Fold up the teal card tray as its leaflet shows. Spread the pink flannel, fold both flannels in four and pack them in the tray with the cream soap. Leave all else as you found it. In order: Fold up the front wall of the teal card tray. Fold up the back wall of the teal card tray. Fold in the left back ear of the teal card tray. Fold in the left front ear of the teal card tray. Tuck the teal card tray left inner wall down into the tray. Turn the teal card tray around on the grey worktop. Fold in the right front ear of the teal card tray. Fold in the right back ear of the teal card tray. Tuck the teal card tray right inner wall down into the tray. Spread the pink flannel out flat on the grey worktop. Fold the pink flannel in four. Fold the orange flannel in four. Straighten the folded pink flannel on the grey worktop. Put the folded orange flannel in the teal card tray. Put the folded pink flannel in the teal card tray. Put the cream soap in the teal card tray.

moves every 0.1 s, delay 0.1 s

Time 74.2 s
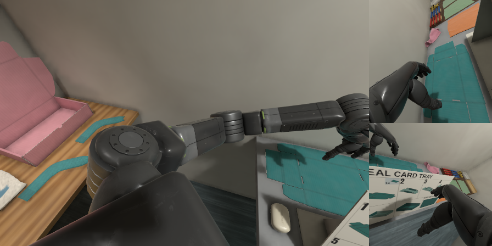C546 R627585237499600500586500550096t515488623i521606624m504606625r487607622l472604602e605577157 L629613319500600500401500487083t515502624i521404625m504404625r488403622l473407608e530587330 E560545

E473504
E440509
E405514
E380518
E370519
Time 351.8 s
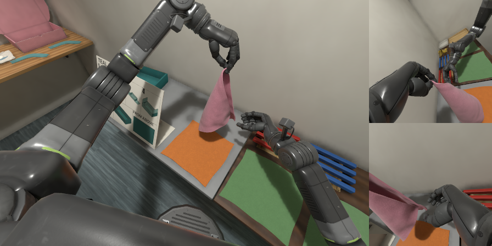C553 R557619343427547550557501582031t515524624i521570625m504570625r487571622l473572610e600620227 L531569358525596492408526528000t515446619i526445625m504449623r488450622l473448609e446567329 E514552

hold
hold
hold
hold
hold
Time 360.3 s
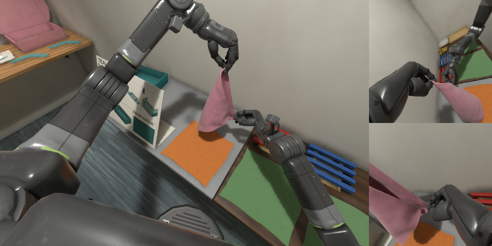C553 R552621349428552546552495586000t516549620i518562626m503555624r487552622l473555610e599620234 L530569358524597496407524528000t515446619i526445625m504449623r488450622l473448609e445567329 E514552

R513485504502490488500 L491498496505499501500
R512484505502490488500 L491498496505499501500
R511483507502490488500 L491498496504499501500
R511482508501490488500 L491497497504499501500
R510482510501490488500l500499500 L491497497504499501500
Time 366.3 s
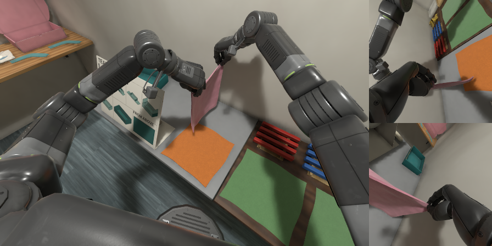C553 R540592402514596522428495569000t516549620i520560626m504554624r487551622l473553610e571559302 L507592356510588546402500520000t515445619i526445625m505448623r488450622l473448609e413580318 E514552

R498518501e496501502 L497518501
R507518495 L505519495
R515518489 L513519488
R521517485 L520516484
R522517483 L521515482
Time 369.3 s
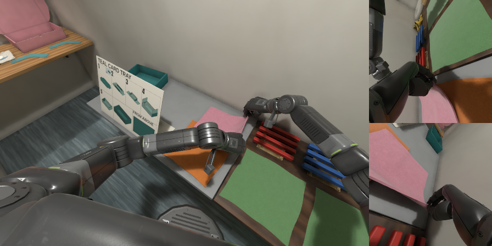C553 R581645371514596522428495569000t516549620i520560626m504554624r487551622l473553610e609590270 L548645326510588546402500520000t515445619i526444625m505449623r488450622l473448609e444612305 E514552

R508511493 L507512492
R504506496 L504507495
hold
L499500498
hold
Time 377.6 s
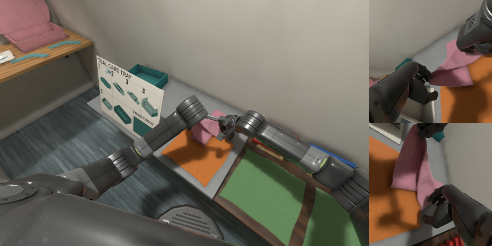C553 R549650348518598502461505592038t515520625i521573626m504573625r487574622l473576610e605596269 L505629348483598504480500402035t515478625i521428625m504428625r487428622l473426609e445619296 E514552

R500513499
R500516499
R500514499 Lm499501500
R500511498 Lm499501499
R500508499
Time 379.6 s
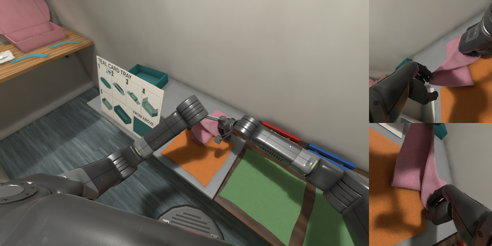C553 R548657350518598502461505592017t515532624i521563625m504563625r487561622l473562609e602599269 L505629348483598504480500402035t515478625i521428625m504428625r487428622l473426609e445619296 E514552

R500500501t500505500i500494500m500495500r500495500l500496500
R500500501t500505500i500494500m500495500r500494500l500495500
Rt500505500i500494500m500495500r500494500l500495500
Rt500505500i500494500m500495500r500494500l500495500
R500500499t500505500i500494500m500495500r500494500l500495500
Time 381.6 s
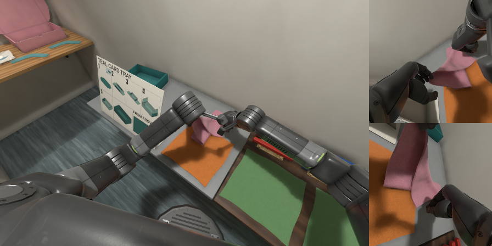C553 R550647353518598502460505592000t512543625i517550625m504549626r487547622l472549609e604595272 L506622348485598509469504405035t515478625i521428625m504428625r487428622l473426609e444618298 E514552

R508479513501495501500e505485507 L501487499503505499500
R508480514501495501500l500503500e504484508 L500488499503505499500
R508479515501495501500t502504499m499500500 L500488500502506499500
R507479515502495501500t502505498i500501500m500499500 L500487500502506499500
R507478516502495500500 L499487500502505499500
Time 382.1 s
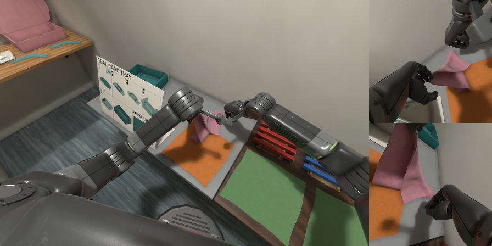C553 R553638360516599506452502588000t513540625i521549625m504551625r487551622l473553609e606588275 L507617348487598514461508408036t515478625i521428625m504428625r487428622l473426609e442616299 E514552

R505479515502496500500t502504499 L499488499502505500500
R504477515501496500500t502505499 L499487500502505500500
R502477516501495501500i501501500 L500487500501506499500
R500475518501495501500t502505499i501502501 L499486500501506499500
R498475519502495500500t501504499 L499487500501506499500
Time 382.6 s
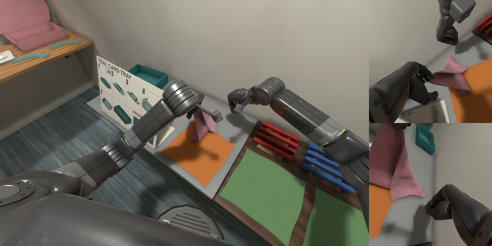C553 R556628368515598510446500584000t513540625i521548625m504550625r487551622l473553609e605583279 L507611349490598518453511412036t515478625i521428625m504428625r487428622l473426609e441614302 E514552

R496475520501496500500t501503499i500502500 L498486500501506499500
R496475521501496500500t501503499 L498486501501505499500
R494475521501495500500 L498486501501505499500
R493475521502495500500 L498487501501505499500
R491475521502495500500 L498487501502506499500e494493507
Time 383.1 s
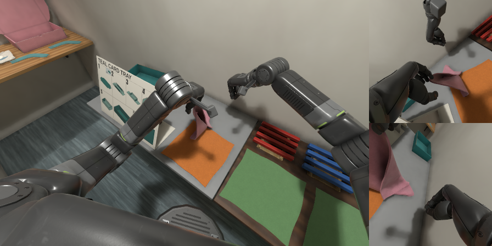C553 R555617377513598512440498580000t513541625i521549625m504550625r487551622l473553609e600576286 L507605350493598520446513417036t515478625i521428625m504428625r487428622l473426609e440612304 E514552

R490477519501495500500 L498487501502506499500
R490479518501496500500t501503499 L498488501501506499500
R490479517501497500500 L497489501501506499500
R489480516501497500500 L497489502501506499500
R488481516501497500500 L497489502501506499500
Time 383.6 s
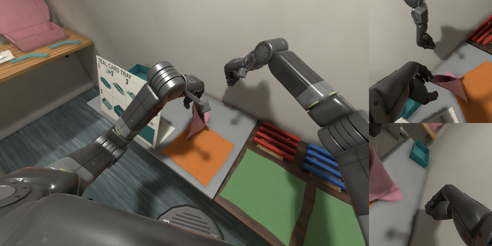C553 R550605388512598515433497575000t513540625i521549625m504550625r487551622l473553609e591569293 L506599351497597523437516424036t515478625i521428625m504428625r487428622l473426609e438609307 E514552

R486481516502497500500 L497490503501507499500
R486482517 L496491504501509499500
R485482517502498500500 L495492505502510499500
R484483517501498500500 L493492506502511499500
R485485514501497499500 L493494506501510499500
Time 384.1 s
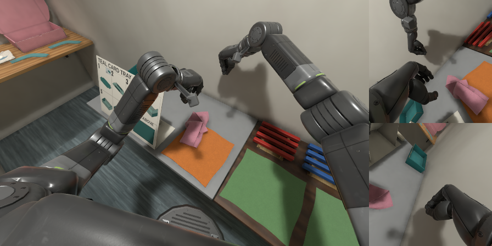C553 R543597397511598517430495572000t513540625i521549625m504550625r487551622l473553609e578562300 L505595353501597525428518433036t515478625i521428625m504428625r487428622l473426609e434607308 E514552

R487488510 L494495506501508499500
R492492505501499500500 L497496503501505499500
hold
R501498499
hold
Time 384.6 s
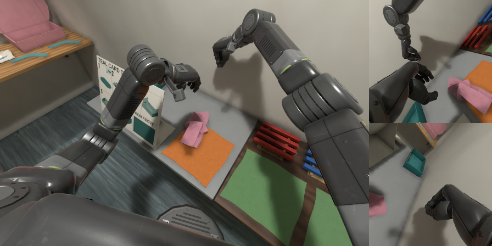C553 R538592402511598518428495569000t513540625i521549625m504550625r487551622l473553609e567555303 L503593356506596527421521442036t515478625i521428625m504428625r487428622l473426609e431606308 E514552

hold
hold
hold
R501498497
R502498497 L501499498
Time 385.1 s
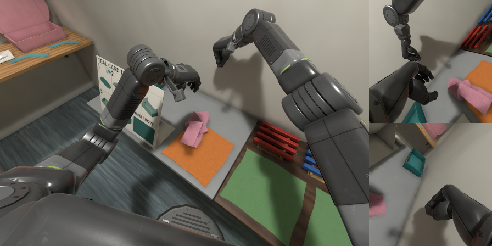C553 R538592402511598518428495570000t513540625i521549625m504550625r487551622l473553609e566555303 L503593355506596527421521442036t515478625i521428625m504428625r487428622l473426609e430606308 E514552

hold
hold
Ri501503501 L501499499
hold
Ri501502500
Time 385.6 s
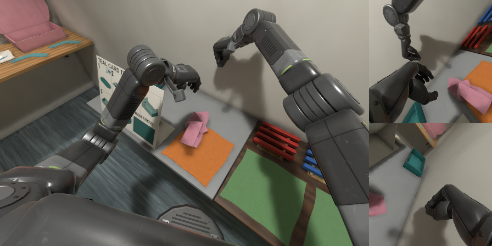C553 R539592402511598518428495570000t513540625i522549625m504550625r487551622l473553609e567555303 L503593355506596526421521442036t515478625i521428625m504428625r487428622l473426609e430606308 E514552

Rt501503499
Ri500501500
hold
hold
hold
hold
hold
hold
hold
hold
hold
R501499498
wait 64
Ri500502500
hold
hold
hold
hold
hold
hold
hold
hold
hold
hold
hold
hold
hold
hold
hold
hold
hold
hold
hold
hold
hold
hold
hold
hold
hold
hold
hold
hold
hold
hold
hold
hold
hold
hold
hold
hold
hold
Ri501503501
hold
Ri501503500
Ri500501500
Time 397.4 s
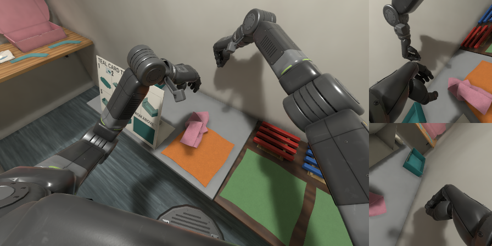C553 R539592402511598518428495570000t513541624i522550626m504550625r487551622l473553609e567555303 L503593355506596527421521442036t515478625i521428625m504428625r487428622l473426609e430606308 E514552

hold
hold
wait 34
R503504491501499501500t500502499i501504501e520507496
R507510483502498503500t500500499m500501500r500501500l500501500
R512520471503497506500t500493500i502511501m500507500r500507500l500506500
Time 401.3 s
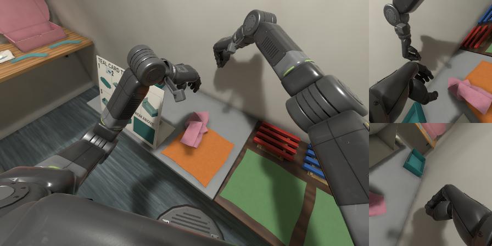C553 R539593400510598519428494569000t513540624i522549625m504550625r487551622l473553609e569556302 L503593355506596526421521442036t515478625i521428625m504428625r487428622l473426609e431606308 E514552

R514525464504496509500t501497500i501507501m500503500r500503500l500503500
R514529460504495510500t501493500i500510500m500507500r500507500l500506500
R512530460504494510500t501498500i499503499m500503500r500503500
R509531461504495511500t501493500i499507499m500508500r500508500l500507500
R507533462504495511500t500493500i499508500m500509500r500509500l500508500
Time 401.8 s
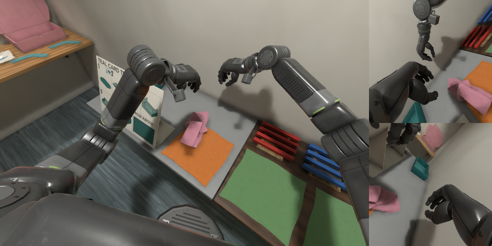C553 R544606384495596526425479562009t514534624i522559626m504558625r487558622l473560609e595574290 L503593355506596527421521442036t515478625i521428625m504428625r487428622l473426609e430606308 E514552

R506534462504496513500t500494500i499507500l500507500
R505537461505497514500m500504500
R505539459506497515500l500502500
R503540459506497515500t501500500i500499500
R502539461506497515500
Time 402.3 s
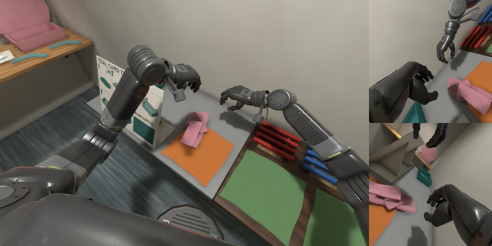C553 R546624366472590533428457555024t514528624i521567625m504566625r487567622l473568609e607593270 L503593356506596526421521442036t515478625i521428625m504428625r487428622l473426609e430606308 E514552

R500538465505497514500
R498534472505497514500
R496531478505497514500
R493526484505498510500
R490524489504498506500e482518489
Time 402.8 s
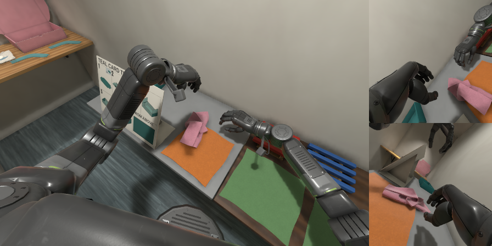C553 R545641352450577539439437548023t515528624i521566625m504566625r487567622l473568609e604611251 L503593356506596527421521442036t515478625i521428625m504428625r487428622l473426609e430606308 E514552

R487520494503498504500
R485519497502498503500
R482517501502498503500
R481515504503499503500
R483510506503499503500
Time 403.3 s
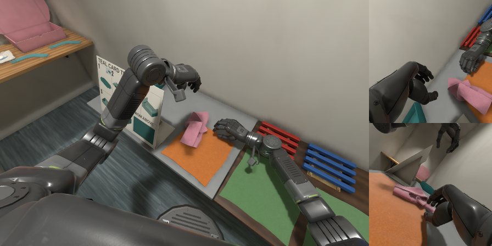C553 R538650350444572541442430543023t515528624i521566625m504566625r487567622l473568609e594619248 L503593356506596527421521442036t515478625i521428625m504428625r487428622l473426609e430606308 E514552

R486506506
R492502504
R497500501500500500500
R500499499
hold
hold
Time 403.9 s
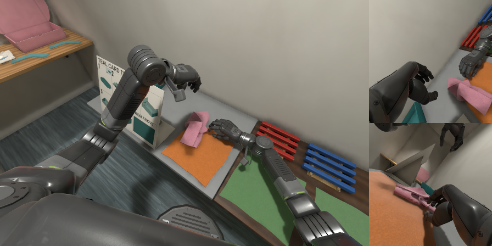C553 R533653352442570542443428541023t515528624i521566625m504566625r487567622l473568609e588621251 L503593356506596527421521442036t515478625i521428625m504428625r487428622l473426609e430606308 E514552

hold
hold
R500499500
R500499501
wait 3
R496500501
R492501504
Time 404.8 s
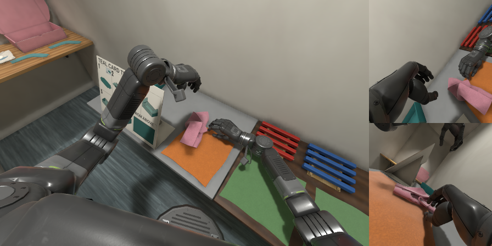C553 R533653353442570542444428541023t515528624i521566625m504566625r487567622l473568609e588621251 L503593356506596527421521442036t515478625i521428625m504428625r487428622l473426609e430606308 E514552

R488502507
R488502508t500499500r500499500
R487500507t500504500i500497500m500499500
R489499506t500501500i500498500m500498500r500497500l500498500
R492500504t500504499i500497499r500494500l500494500
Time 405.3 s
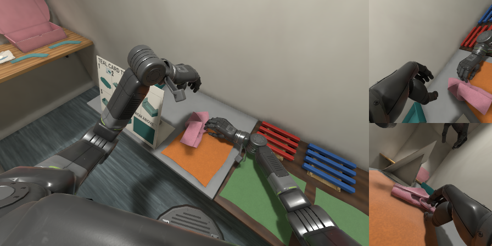C553 R528654356442570542444428541022t515528624i521565625m504566625r487566622l473568609e584621255 L503593356506596527421521442036t515478625i521428625m504428625r487428622l473426609e430606308 E514552

R494501502t501513497i499493498m500496499r500493500l500493500
R496502501t500503500i500497500m500496500r500497500l500497500
R496500501t500500501i500498501m500496500r500497499l500497500
R497500501t499498502i500499501m500496501
Rt500501501i500496500m500496500r500497500l500496500
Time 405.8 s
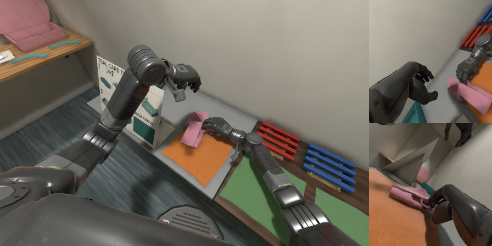C553 R525655358442570542443428541010t515535623i521560625m504561625r487560622l473562609e581621257 L503593356506596527421521442036t515478625i521428625m504428625r487428622l473426609e430606308 E514552

R499500500t500503500m500496500
Rt501508498i500495499m500498499r500495500l500495500
Rt502521492i499489496m500495498r500494500l500495500
Rt504531485i499483493m500492496
Rt504529485i499483492m500492496
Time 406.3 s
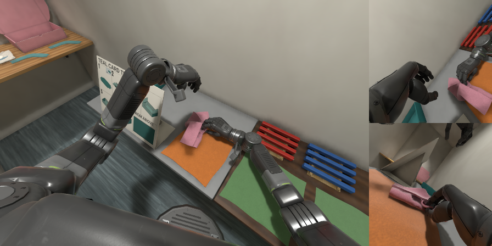C553 R525655358442570542444428541001t516540623i521556625m504556624r487554622l473556610e580621258 L503593356506596527421521442036t515478625i521428625m504428625r487428622l473426609e430606308 E514552

R500499499t504528485i499482492m501493497l500498500
Rm501493497r500499500
hold
Rr500499500l500499500
Rm500493497
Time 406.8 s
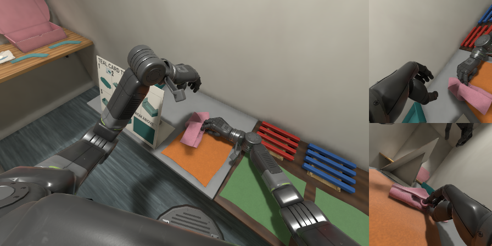C553 R525655358442570542444428541000t517545621i526554625m504553624r487550622l473552610e580621257 L503593356506596526421521442036t515478625i521428625m504428625r487428622l473426609e430606308 E514552

R500498499
R502495498
R504492497t503525486m501493497r500499500e509498498
R506490496e512497497
R506487496l500499500
R508486496
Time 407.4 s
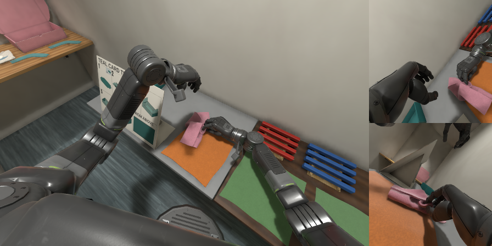C553 R526653358442570542443428541000t517545621i527554625m504552624r487550622l473552610e583621257 L503593356506596526421521442036t515478625i521428625m504428625r487428622l473426609e430606308 E514552

R507485495
R508486495
R505488496
hold
R500497499
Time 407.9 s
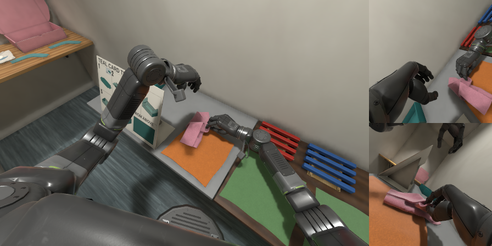C553 R529647356442570542443428541000t517545621i527554625m504552624r487549622l473551610e588619254 L503593356506596527421521442036t515478625i521428625m504428625r487428622l473426609e430606308 E514552

R500499499
hold
R500498499
R502491498499500498500
R505483496497501496500t502526486
R510472495495502493500
R512465494493502491500
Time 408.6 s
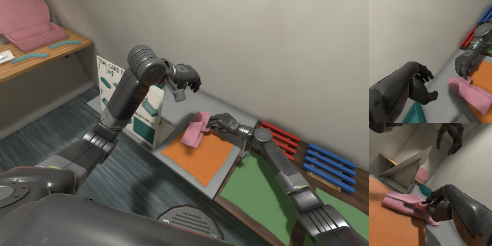C553 R530644356444572541442430542000t517545621i527554625m504552624r487549622l473551610e592618254 L503593356506596526421521442036t515478625i521428625m504428625r487428622l473426609e430606308 E514552

R514460493493503490500i493483493e546460508
R514460493492503490500m501493497
R514460493492503491500i494482492r500499500
R514460494492503491500t504526486i496480491l500499500
R514461493492504491500
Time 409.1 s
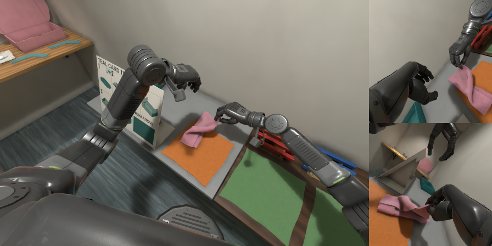C553 R537626353458584534434446553000t515546622i523555626m504552624r487549622l473551610e611600257 L503593356506596527421521442036t515478625i521428625m504428625r487428622l473426609e430606308 E514552

R515460493492504491500
R515459493492504492500m501492496
R515460494492504492500
R514461495492504492500
R514462495492504491500
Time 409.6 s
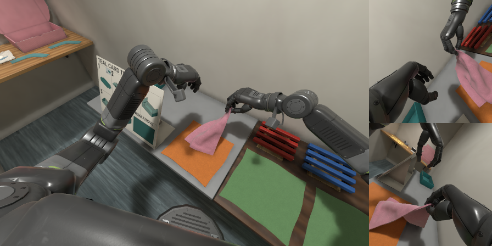C553 R545608349473593525431464563000t516546622i525555626m504552624r487548622l473550610e619584261 L503593356506596527421521442036t515478625i521428625m504428625r487428622l473426609e430606308 E514552

R512464495493503493500
R511465495494503494500
R510467496494503495500
R511468496494503494500
R510470496494503494500e500474510
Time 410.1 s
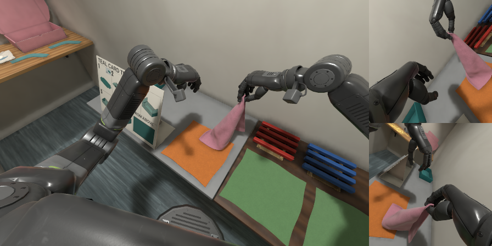C553 R552593347484598516432478570000t516546622i525555626m505552624r487548622l473550610e621572265 L503593356506596527421521442036t515478625i521428625m504428625r487428622l473426609e430606308 E514552

R509471496495503495500
R506476497496502496500
R504481498497502497500
R502489499498501498500
hold
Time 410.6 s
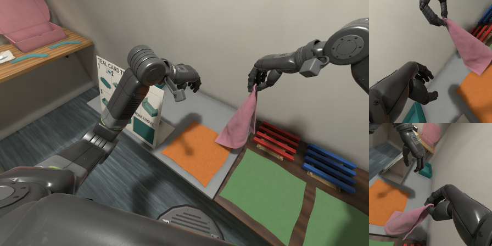C553 R557579346493600507434490574000t516546622i525555626m505552624r487548622l473550609e621563269 L503593356506596527421521442036t515478625i521428625m504428625r487428622l473426609e430606308 E514552

hold
hold
hold
hold
R498499499
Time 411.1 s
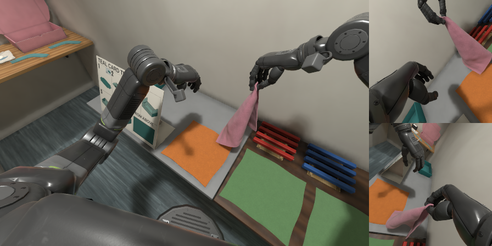C553 R557579346494600507434491575000t516546622i525555626m505552624r487548622l473550610e621562269 L503593356506596527421521442036t515478625i521428625m504428625r487428622l473426609e430606308 E514552

hold
hold
hold
hold
hold
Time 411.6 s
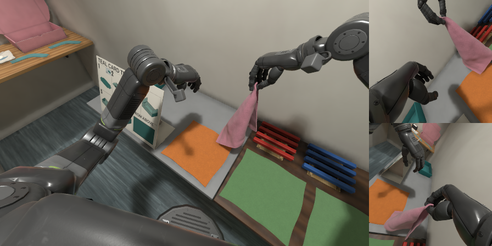C553 R557579346494600507434491575000t516546622i525555626m505552624r487548622l473550610e621562269 L503593356506596527421521442036t515478625i521428625m504428625r487428622l473426609e430606308 E514552

hold
hold
hold
hold
hold
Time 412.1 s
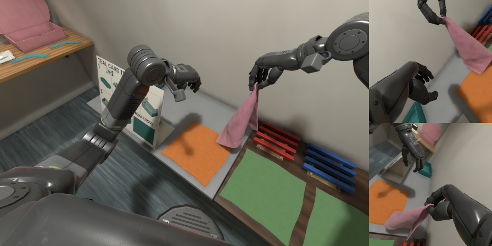C553 R557579346494600507434491575000t516546622i525555626m505552624r487548622l473550609e621562269 L503593356506596527421521442036t515478625i521428625m504428625r487428622l473426609e430606308 E514552

hold
hold
hold
hold
hold
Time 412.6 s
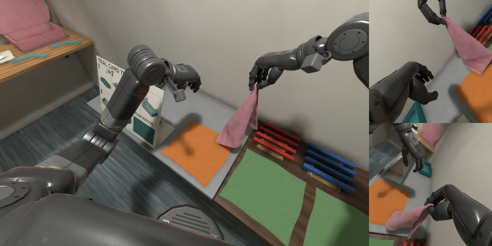C553 R557579346494600507434491575000t516546622i525555626m505552624r487548622l473550610e621562269 L503593356506596527421521442036t515478625i521428625m504428625r487428622l473426609e430606308 E514552

hold
hold
hold
hold
hold
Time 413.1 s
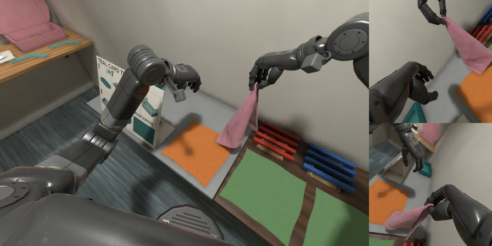C553 R557579346494600507434491575000t516546622i525555626m505552624r487548622l473550610e621562269 L503593356506596527421521442036t515478625i521428625m504428625r487428622l473426609e430606308 E514552

hold
hold
hold
hold
hold
hold
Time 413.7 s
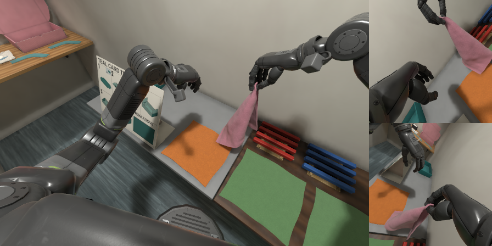C553 R557579346494600507434491575000t516546622i525555626m505552624r487548622l473550610e621562269 L503593356506596527421521442036t515478625i521428625m504428625r487428622l473426609e430606308 E514552

hold
hold
hold
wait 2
R499497501500503500500 L500501497498499498500
R499494503500506501500 L501503495496497497500
